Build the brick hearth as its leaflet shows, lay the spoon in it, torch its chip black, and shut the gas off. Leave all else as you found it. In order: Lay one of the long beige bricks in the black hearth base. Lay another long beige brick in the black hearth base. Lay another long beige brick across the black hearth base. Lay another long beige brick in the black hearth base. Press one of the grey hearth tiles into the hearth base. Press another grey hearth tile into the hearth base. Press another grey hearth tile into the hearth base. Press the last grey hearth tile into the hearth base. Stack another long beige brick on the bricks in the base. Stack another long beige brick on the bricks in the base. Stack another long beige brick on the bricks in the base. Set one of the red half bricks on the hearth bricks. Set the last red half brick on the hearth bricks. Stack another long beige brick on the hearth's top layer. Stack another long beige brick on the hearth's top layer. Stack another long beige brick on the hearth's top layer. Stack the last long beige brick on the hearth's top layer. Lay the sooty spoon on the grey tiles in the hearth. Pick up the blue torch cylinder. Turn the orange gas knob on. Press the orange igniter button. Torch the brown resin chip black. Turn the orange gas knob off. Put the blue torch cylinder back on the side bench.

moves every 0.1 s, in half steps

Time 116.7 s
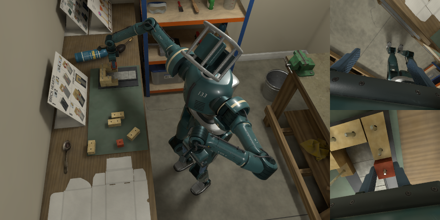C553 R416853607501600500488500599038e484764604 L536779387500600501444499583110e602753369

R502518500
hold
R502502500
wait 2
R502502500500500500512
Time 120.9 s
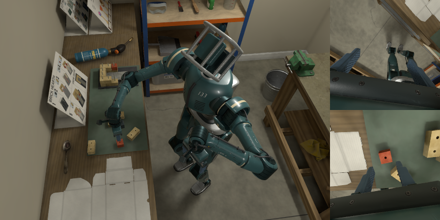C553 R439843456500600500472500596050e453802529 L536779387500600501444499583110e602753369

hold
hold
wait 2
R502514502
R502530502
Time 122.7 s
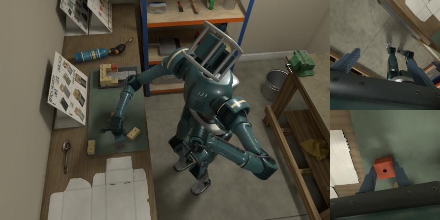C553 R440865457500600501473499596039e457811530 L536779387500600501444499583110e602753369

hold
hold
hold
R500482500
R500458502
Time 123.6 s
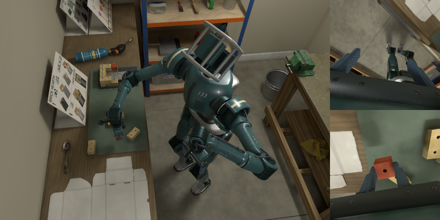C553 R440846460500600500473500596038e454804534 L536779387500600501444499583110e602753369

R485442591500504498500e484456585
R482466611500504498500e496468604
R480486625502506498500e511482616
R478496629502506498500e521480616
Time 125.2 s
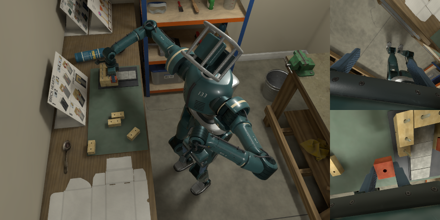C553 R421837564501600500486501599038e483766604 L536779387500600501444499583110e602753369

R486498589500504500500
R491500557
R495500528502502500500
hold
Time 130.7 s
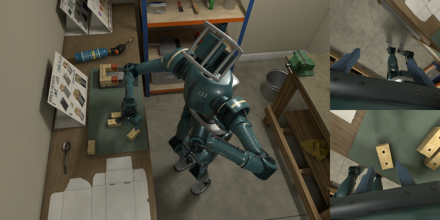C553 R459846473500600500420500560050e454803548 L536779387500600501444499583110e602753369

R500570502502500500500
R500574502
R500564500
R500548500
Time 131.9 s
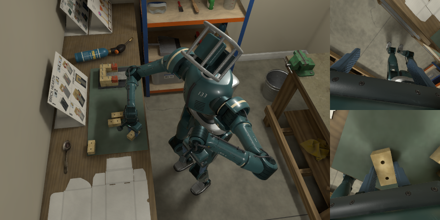C553 R459864473500600501420499560039e457810549 L536779387500600501444499583110e602753369

hold
hold
R500480500
R500456500
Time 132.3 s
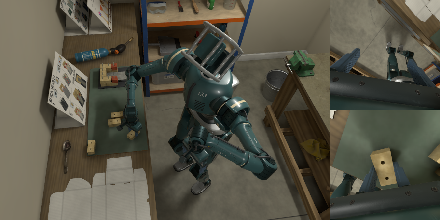C553 R459862473500600501420499560038e457810549 L536779387500600501444499583110e602753369

R497422506500498500500
R492400517500496500500
R482398539500494500500
R472416562500490498500
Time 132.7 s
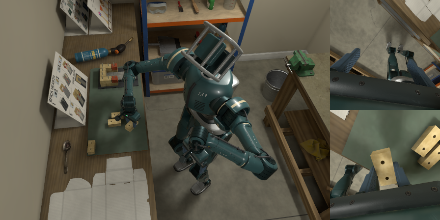C553 R456843479500600501418500557038e454803551 L536779387500600501444499583110e602753369

R458444586500484498500
R448468606500482500500
R445486617500480500500
R443496619500480500500
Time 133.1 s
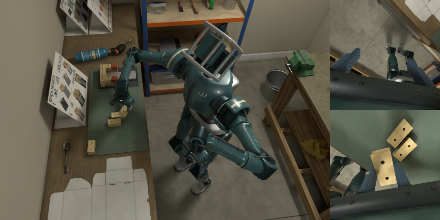C553 R445837501501600500411501546038e458794572 L536779387500600501444499583110e602753369

R443500619502480500500
R442500621502478500500
R440498621500478500500
R440498621500480500500
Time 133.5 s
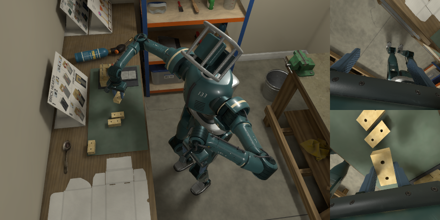C553 R432837527501600500405501532038e468783591 L536779387500600501444499583110e602753369

R440498621500480500500
R442498621502478500500
R442498621502478502500
R440500621500478502500
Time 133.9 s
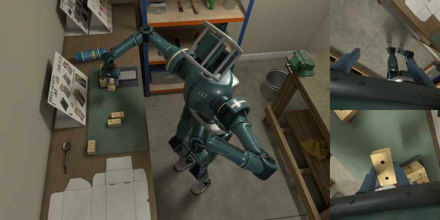C553 R420837552501600500401501517038e477774600 L536779387500600501444499583110e602753369

R440498621500478500500
R440498621502478500500
R441498619502480500500
R441500619500480500500
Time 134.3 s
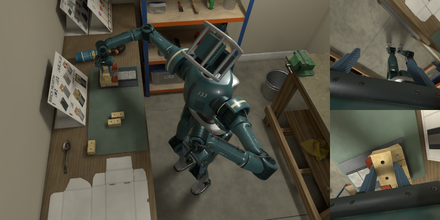C553 R407837578502600499400502502038e479772601 L536779387500600501444499583110e602753369

R443500617500478502500
R445498611502480502500
R458498584502486500500
R473502552502490500500
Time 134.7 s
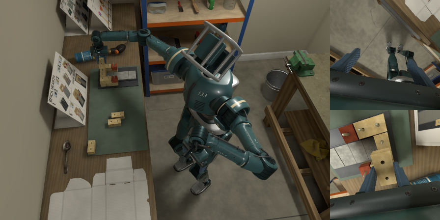C553 R397837598502600499401502490038e473778596 L536779387500600501444499583110e602753369

R488500523
R495498506
hold
hold
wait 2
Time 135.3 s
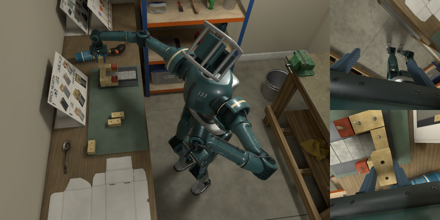C553 R396837600501600500401501488038e471779594 L536779387500600501444499583110e602753369

R500498498
hold
R500498498
hold
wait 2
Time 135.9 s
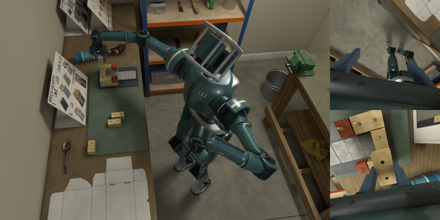C553 R396837600501600500401501488038e471779594 L536779387500600501444499583110e602753369

R500508500e496496500
R500518498e498496500
R500524498
R500528500
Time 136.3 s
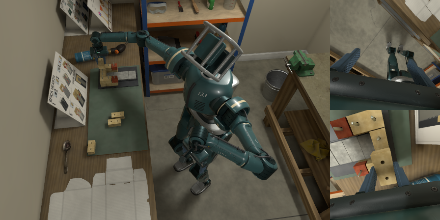C553 R396841600501600500401501488038e471779594 L536779387500600501444499583110e602753369

R500532500
R500536500
R500528500
R500518500
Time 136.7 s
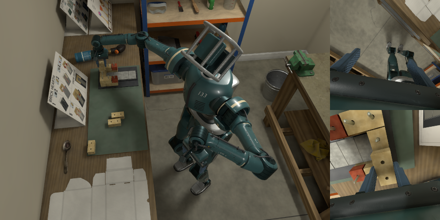C553 R396848600501600500401501488038e471781593 L536779387500600501444499583110e602753369

hold
hold
hold
R500502500502500500512
hold
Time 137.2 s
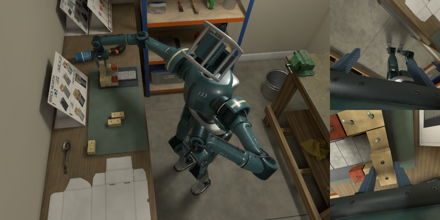C553 R396848600501600500401501488041e471781593 L536779387500600501444499583110e602753369

hold
hold
R500494500
R500486500
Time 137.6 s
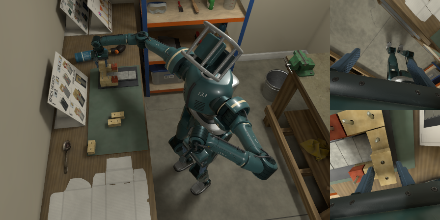C553 R396848600501600501401501488050e471781593 L536779387500600501444499583110e602753369

R500470500
R502456500
R500452500
R500462500
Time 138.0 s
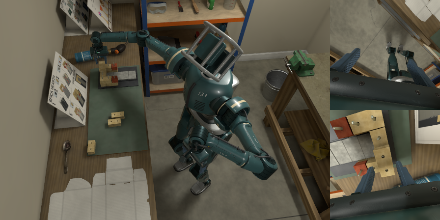C553 R396839600501600501401501488050e471779595 L536779387500600501444499583110e602753369

R500480500
R500492500
hold
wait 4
R500502502
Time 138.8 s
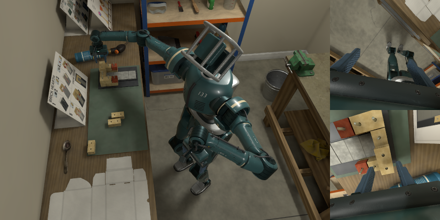C553 R396837600501600500401501488050e471778595 L536779387500600501444499583110e602753369

hold
hold
hold
R504502482500506500500
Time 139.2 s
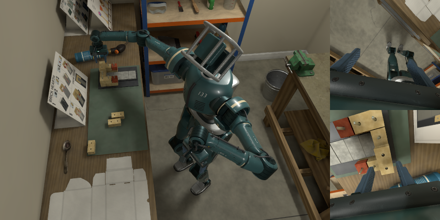C553 R396838600501600500401501489050e471779595 L536779387500600501444499583110e602753369

R508502463500514500500
R514504433500526500500
R521504406498538500500
R525506386498546500500
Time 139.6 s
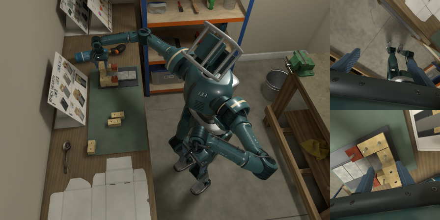C553 R400838584501600500401501510050e474777597 L536779387500600501444499583110e602753369

R525506380498550500500
R527508380498550500500
R527508380498550500500
R525508380498550500500
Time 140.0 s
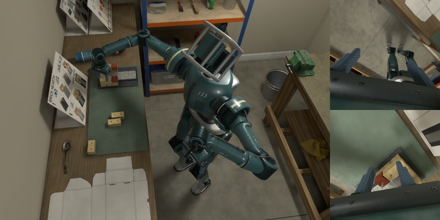C553 R406840558500600500411500545050e472779595 L536779387500600501444499583110e602753369

R524506378498550500500
R525506378498550500500e466524461
R525508380498550500497
R525508380498550500500
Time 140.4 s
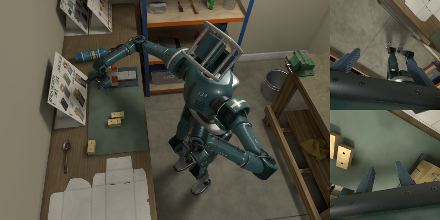C553 R410841536500600500429500570048e466784588 L536779387500600501444499583110e602753369

R525508380500550498500
R525506380500550500500
R525508380498550500500
R525508384498548500500
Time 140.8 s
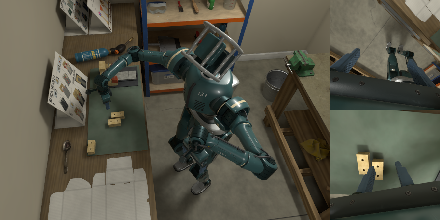C553 R416842510500600500459500591047e458792573 L536779387500600501444499583110e602753369

R522506396500544500500
R517504421500532500500
R511502449498522500500
R504502476
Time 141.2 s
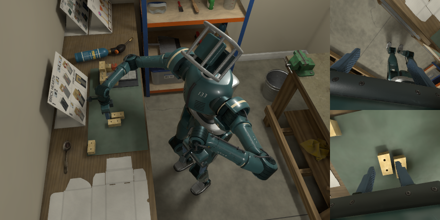C553 R420843493500600500482500598047e454797560 L536779387500600501444499583110e602753369

hold
R500500500
R500500500500500500500
R500502500
R500512500
R502528500500500500497
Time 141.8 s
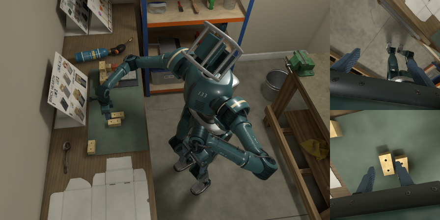C553 R420844492500600500484500599047e454797559 L536779387500600501444499583110e602753369

R502552500
R502570500
R502572500502500500500e506518497
R500564500
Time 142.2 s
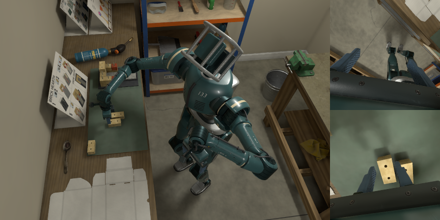C553 R421857492501600501484499599044e456802559 L536779387500600501444499583110e602753369

R498546500500500500500
R500532500
R500514500
R500504500
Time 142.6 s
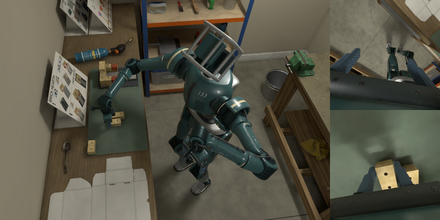C553 R421865492501600501484499599044e456804558 L536779387500600501444499583110e602753369

hold
R500500500500500500484
hold
hold
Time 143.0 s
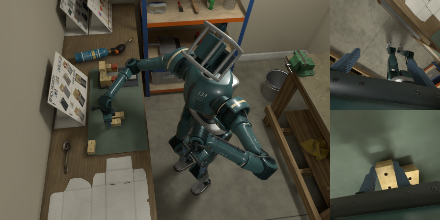C553 R421865492501600501484499599039e456804558 L536779387500600501444499583110e602753369

hold
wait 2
R500482500
R500460500
R500426502500498500500
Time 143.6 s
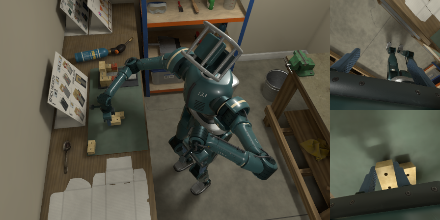C553 R420859492501600501483499599038e456803559 L536779387500600501444499583110e602753369

R499402510500494500500
R493396528500486500500
R487410549500474500500
R483434573500460498500
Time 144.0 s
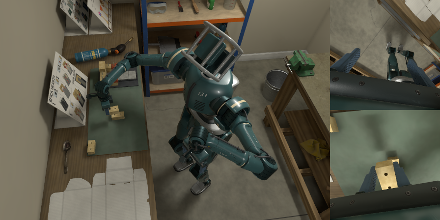C553 R418839500500600500469500595038e455795564 L536779387500600501444499583110e602753369

R477458592500450498500
R474480604500444500500
R472494610502440500500
R471498614502438500500
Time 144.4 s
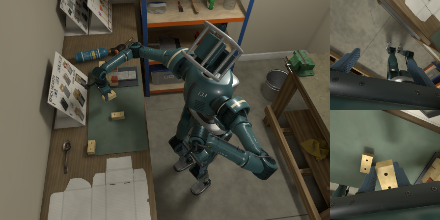C553 R413836519500600500438500578038e460789578 L536779387500600501444499583110e602753369

R471500614502438498500
R471500614502438498500
R471500612500438500500
R471498612500436500500
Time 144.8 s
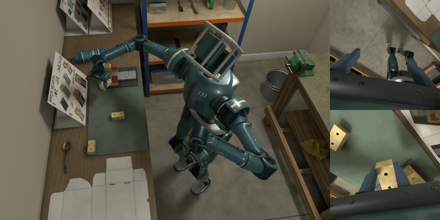C553 R406836546501600500408501538038e467783589 L536779387500600501444499583110e602753369

R471498612502436500500
R472498608502440500500
R474500602502444500500
R481500577502458500500
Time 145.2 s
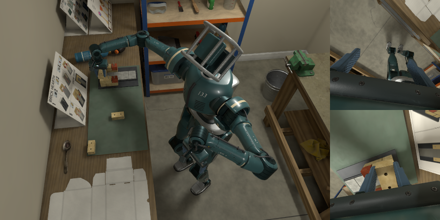C553 R401836565501600500400501501038e471779594 L536779387500600501444499583110e602753369

R487498549502472500500
R494498524502486500500
hold
hold
R500498498500500500500
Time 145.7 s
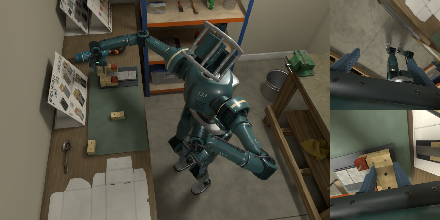C553 R399836572501600501401501488038e471779594 L536779387500600501444499583110e602753369

R500500498
R502506500498498502500
R504512500
R504518502
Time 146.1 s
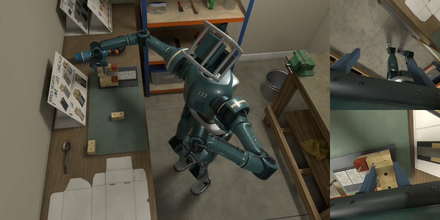C553 R400838572500600500401500487038e472779595 L536779387500600501444499583110e602753369

R502524500
R500528500
R500530500
R500528500
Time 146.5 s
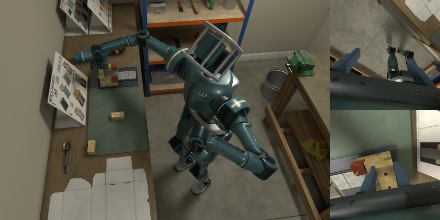C553 R400844572500600500401500488038e472780595 L536779387500600501444499583110e602753369

R500526500
R500520500
R500514500
hold
